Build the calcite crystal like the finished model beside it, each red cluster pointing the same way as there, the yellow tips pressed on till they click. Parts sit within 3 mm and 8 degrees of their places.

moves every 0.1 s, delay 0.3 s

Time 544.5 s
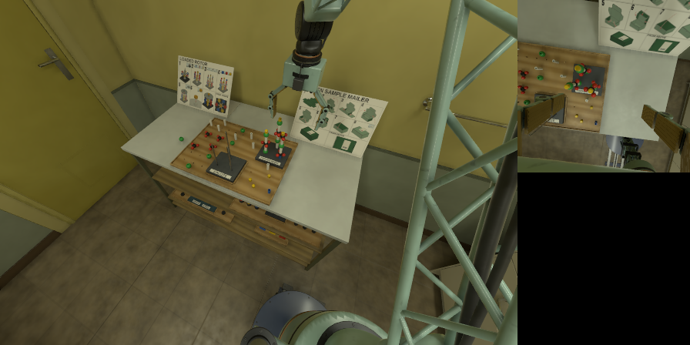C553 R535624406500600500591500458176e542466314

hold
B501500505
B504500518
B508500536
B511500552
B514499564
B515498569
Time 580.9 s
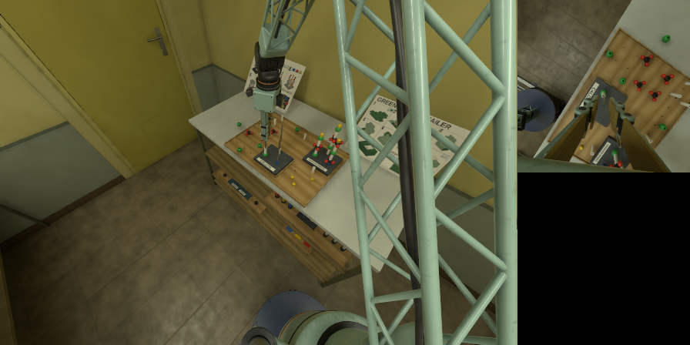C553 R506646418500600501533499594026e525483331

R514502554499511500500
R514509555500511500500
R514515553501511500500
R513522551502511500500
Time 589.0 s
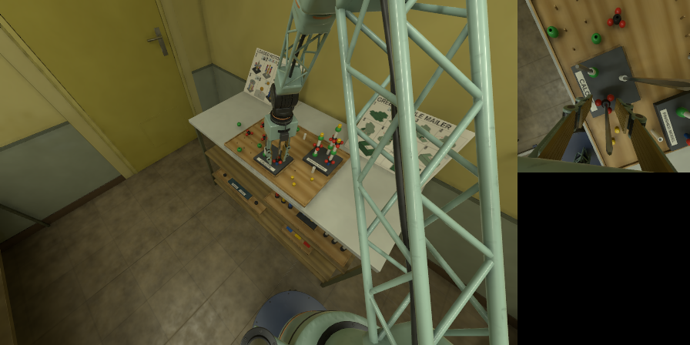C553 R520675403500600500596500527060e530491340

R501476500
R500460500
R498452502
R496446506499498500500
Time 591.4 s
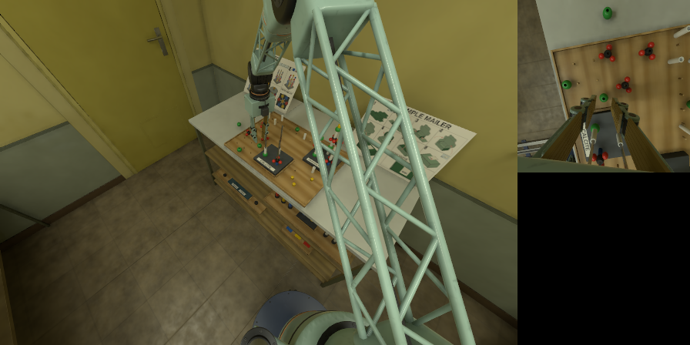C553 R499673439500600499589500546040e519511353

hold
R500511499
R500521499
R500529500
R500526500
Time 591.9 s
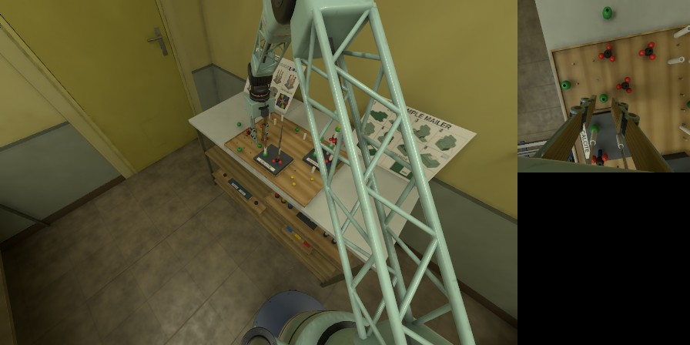C553 R499674439500600500589500546040e519511353

R500518500
R500510500
hold
hold
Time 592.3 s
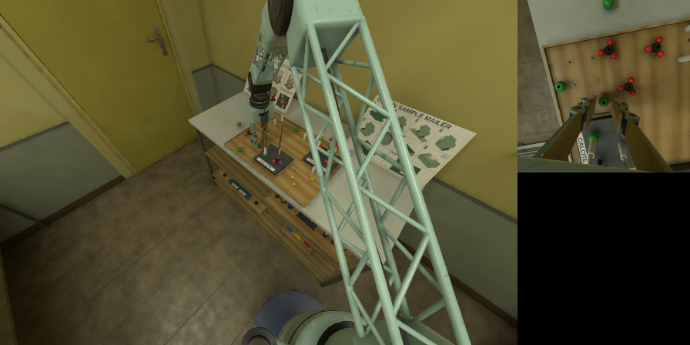C553 R499683439500600500589500546040e518517356

hold
R500500500500500500483
hold
hold
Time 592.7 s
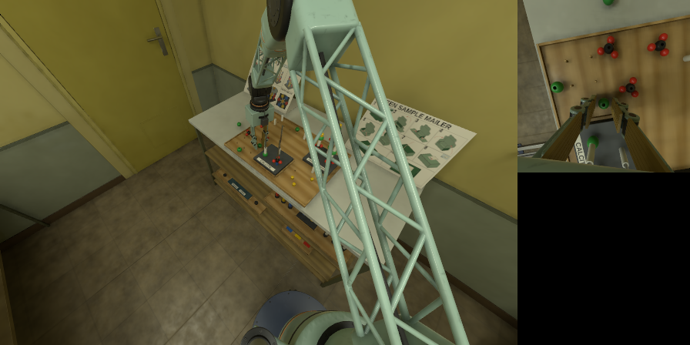C553 R499686439500600500589500546040e518519357

hold
hold
hold
R500498500
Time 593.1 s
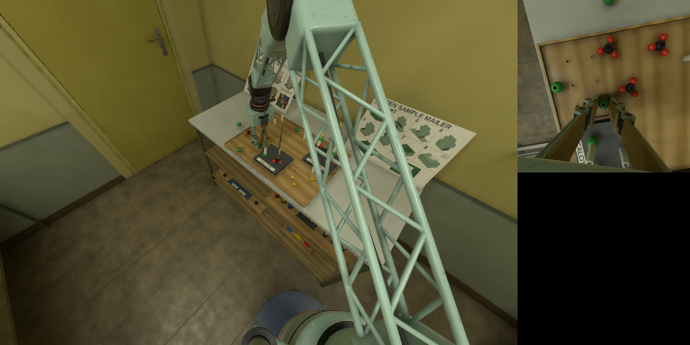C553 R499686439500600500589500546027e518519357

R500490500
R500478500
R501463499
R501453499
R503447498
R504446498
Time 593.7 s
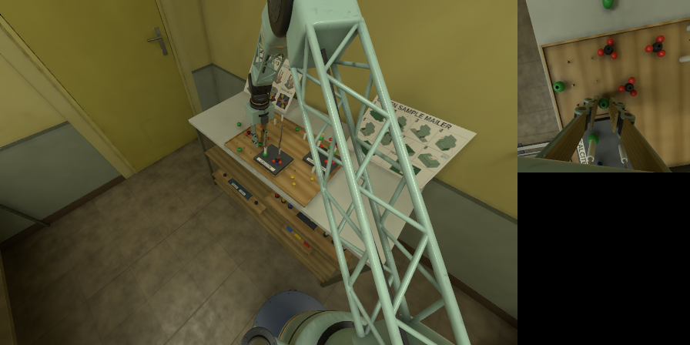C553 R499680439500600500589500546027e518513354

R507446496
R509446494
R513448492
R517450489
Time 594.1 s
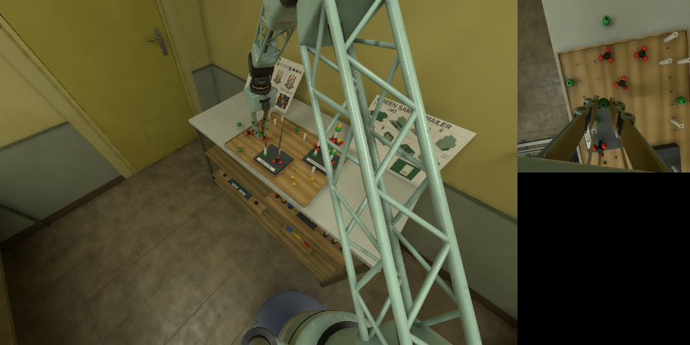C553 R500662438500600501589500546027e520503348

R523455485
R530461481
R535473478
R537485476
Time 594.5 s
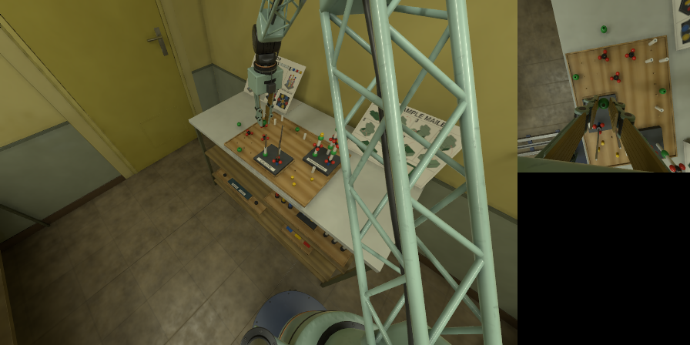C553 R505640435500600501589500546027e525490338

R533496479
R526502484
R515506491
R506508497
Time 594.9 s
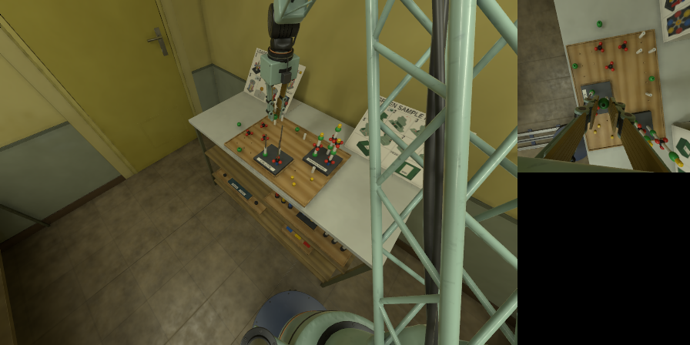C553 R518628426499600501589500546027e533478328

R500505500
hold
hold
hold
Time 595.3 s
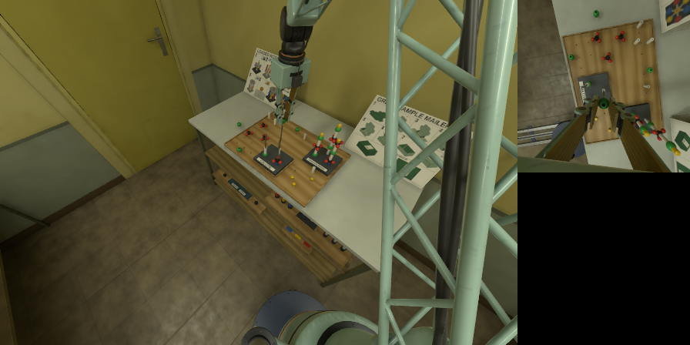C553 R525630422500600500589500546027e537476326

R501506499
R501510499
R501514499
R500516499
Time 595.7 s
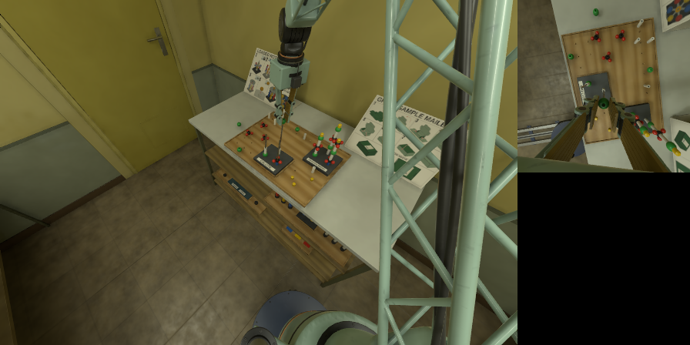C553 R525630422500600500589500546027e537477327

R500526500
R500537500
R500545500
R500547500
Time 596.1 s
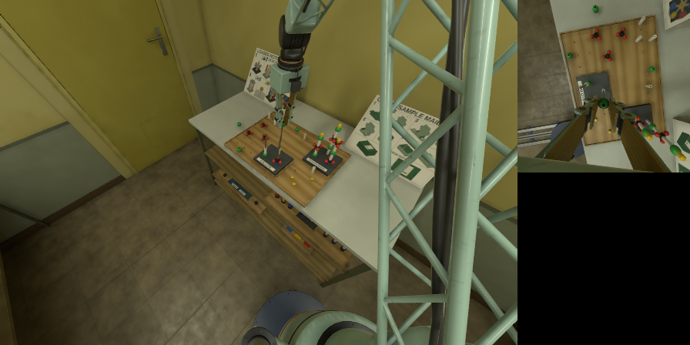C553 R526635422500600500589500546027e537479329

R500547500
R500545500
R500539500
R500530500
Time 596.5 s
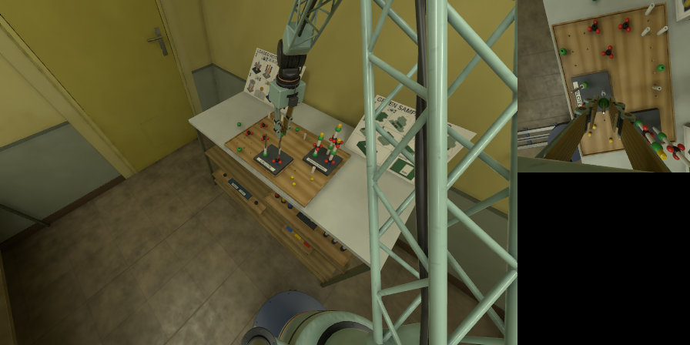C553 R526652422500600499589500546027e536487337

R500519499
R500510500501500500512
R500504500
hold
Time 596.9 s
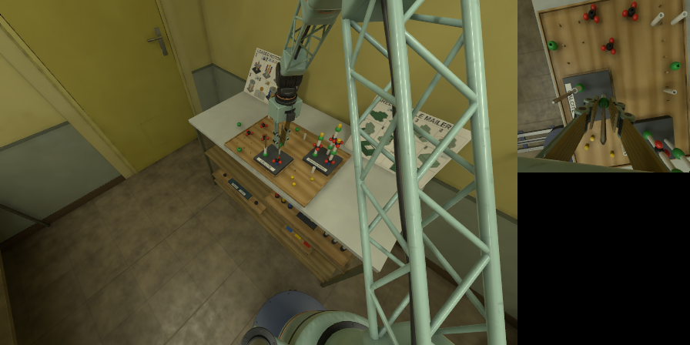C553 R526668421500600499589500546026e535496344

hold
hold
hold
hold
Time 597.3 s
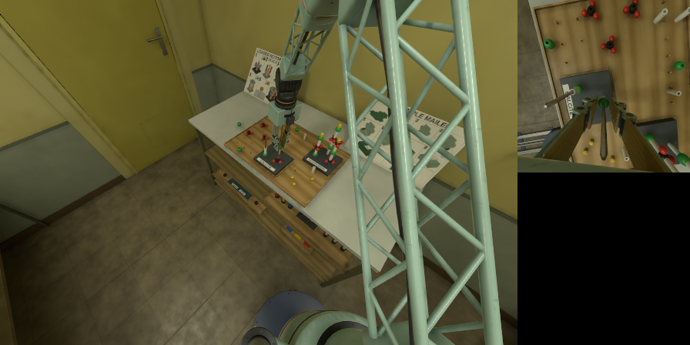C553 R526671422500600500589500546038e534497345

hold
R500489500
R500477500
R500460499
R500451500
R500445500
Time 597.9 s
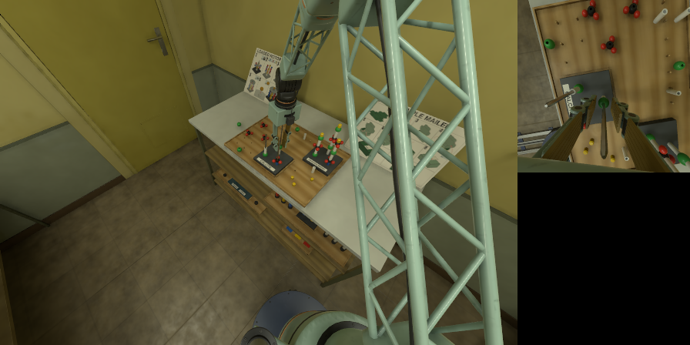C553 R526670421500600500589500546039e535496345

R500443501
R501444502
R504444503499500500487
R514453512
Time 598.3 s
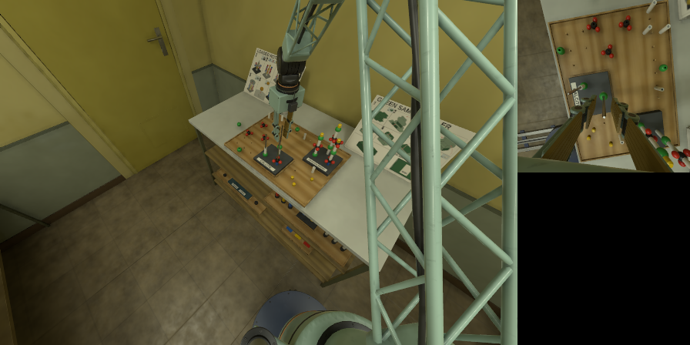C553 R526651421500600501589499546039e536486336

R525464522
R536482531
R542497536
R544510537
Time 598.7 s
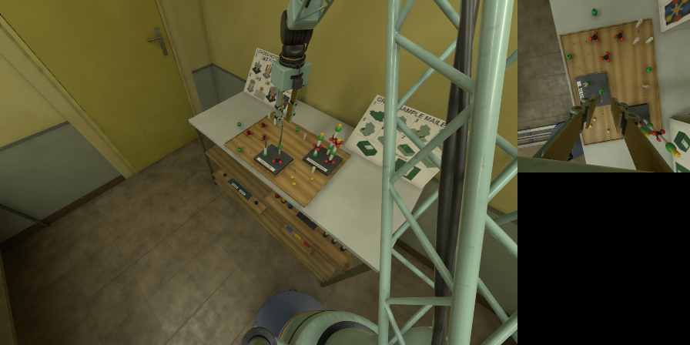C553 R528629423500600501589499546038e538477327

R543518537
R540525534
R537532532
R532540527
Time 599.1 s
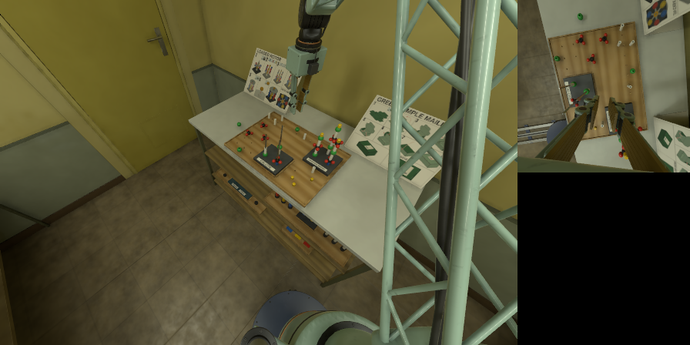C553 R543625436500600499589501546026e546483334

R527546523
R521552518
R516555514
R512555509
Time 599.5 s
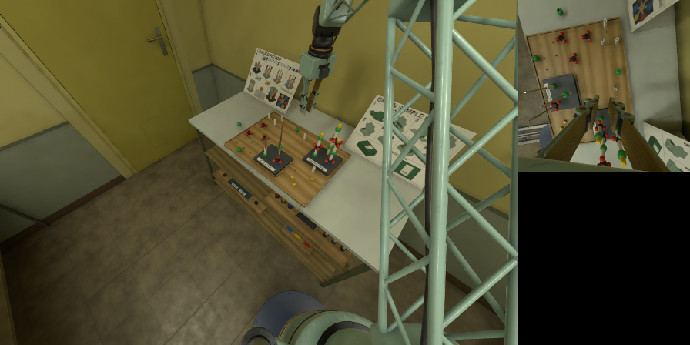C553 R558637449499600498589502546026e555497346

R507552506
R504544503
R501535501
R501523500
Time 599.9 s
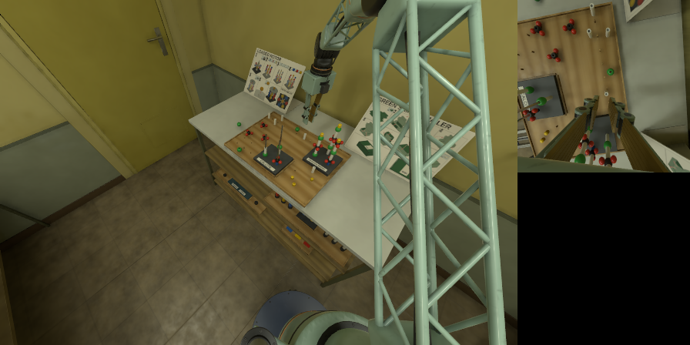C553 R565658455500600498589501546026e559511356

R500514500
R500506500
hold
R500500500
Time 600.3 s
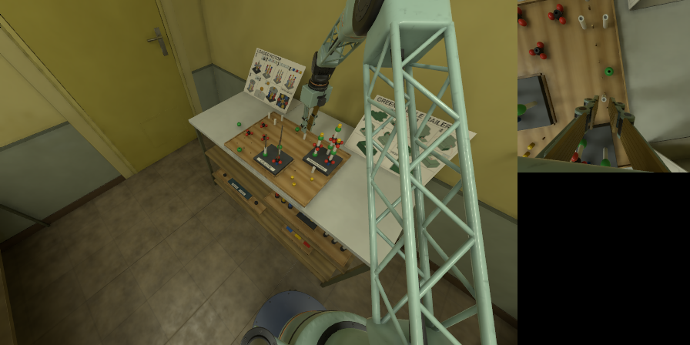C553 R566672456500600499589500546026e560519361

hold
R500502500
R500507500
R500514500
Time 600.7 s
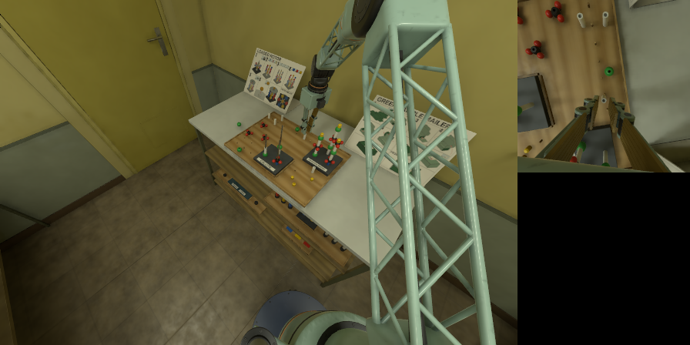C553 R566674456500600500589500546026e559519361

R500518501
R500516501
R500511500
R500506499
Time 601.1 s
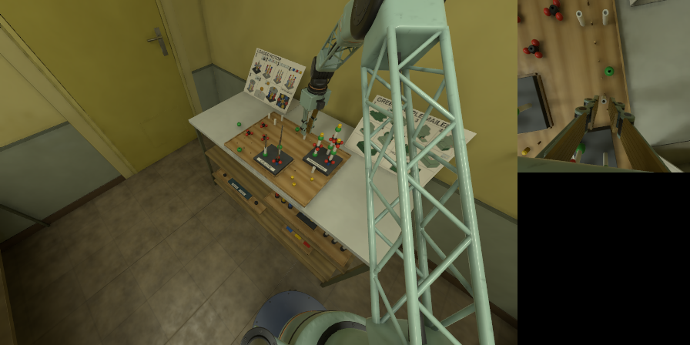C553 R566677456500600500589500546026e560521362

R500502500
hold
R500500500500500500484
hold
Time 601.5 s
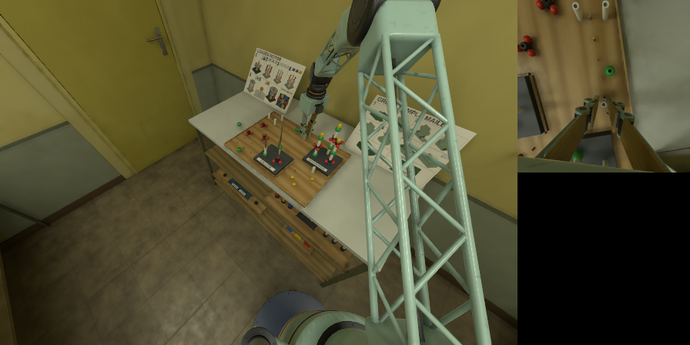C553 R566682456500600500589500546026e560524363

hold
hold
hold
hold
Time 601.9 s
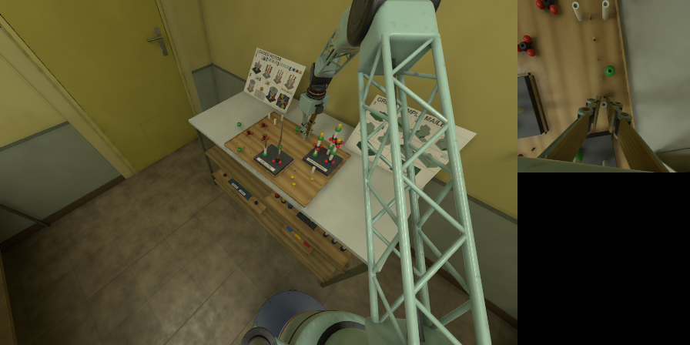C553 R566682456500600500589500546014e560524363

R500498500
R500490500
R500478500
R499462498
R497452496
R494445493
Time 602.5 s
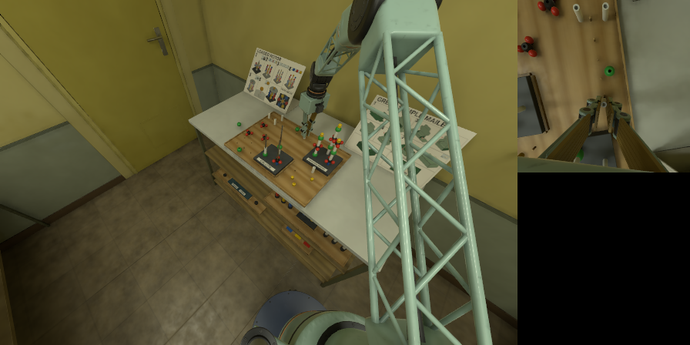C553 R566679456500600500589500546013e560523363

R490446489
R486449484
R482452478
R478458473
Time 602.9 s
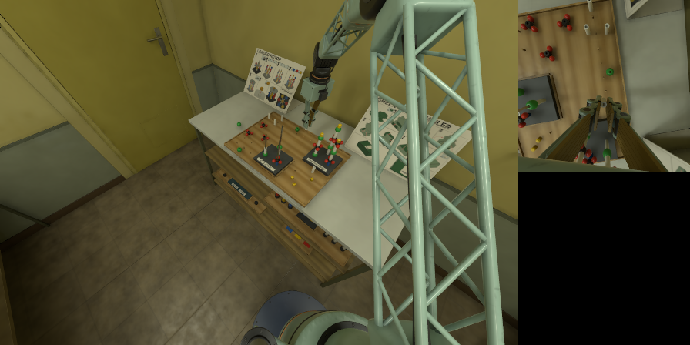C553 R565660454500600501589499546013e559511356

R474463468
R470469464
R467475461
R466481459
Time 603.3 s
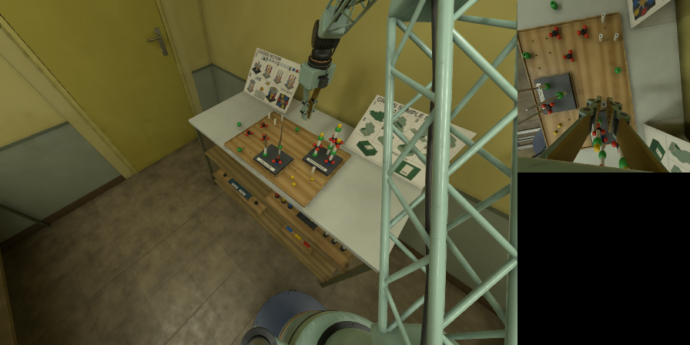C553 R557641445501600502589499546013e554495345

R465487458
R464491457
R464495457
R465498458
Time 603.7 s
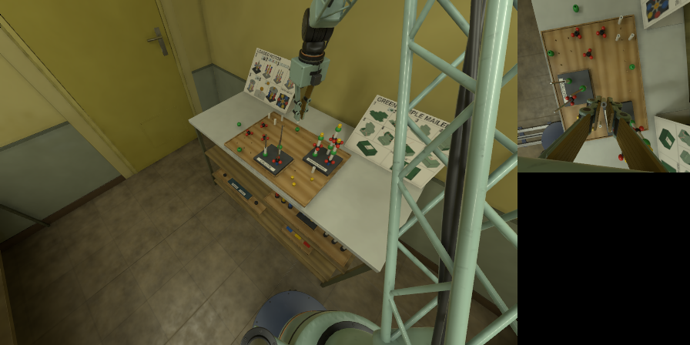C553 R543631429501600502589498546013e547481332

R468500460
R472503467
R479505475
R488507486
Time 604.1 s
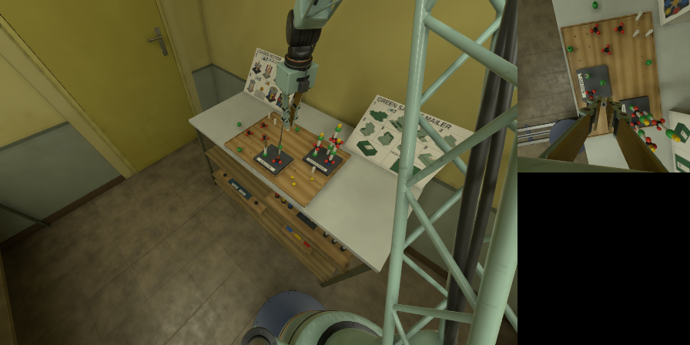C553 R529629412501600502589498546013e539471320

R495507494
R499505499
hold
hold
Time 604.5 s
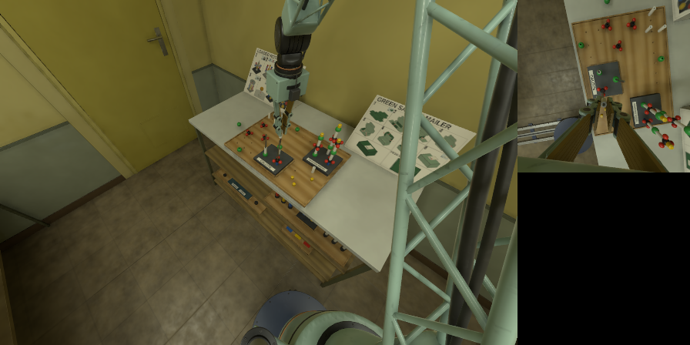C553 R522631403501600501589499546013e535467315

hold
R499505499
R499509499
R500512499
R500512499
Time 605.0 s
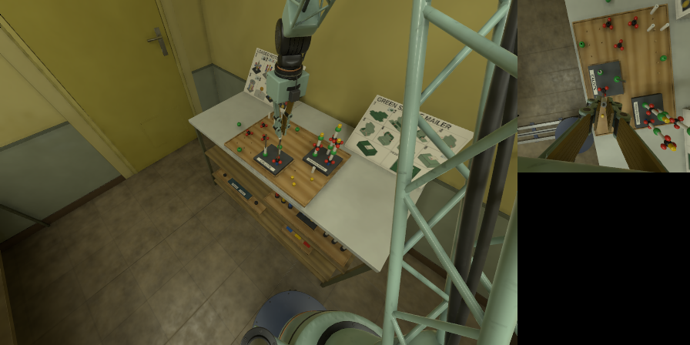C553 R522632403500600500589500546013e535468316

R500520500
R500529500
R500538500
R500542500
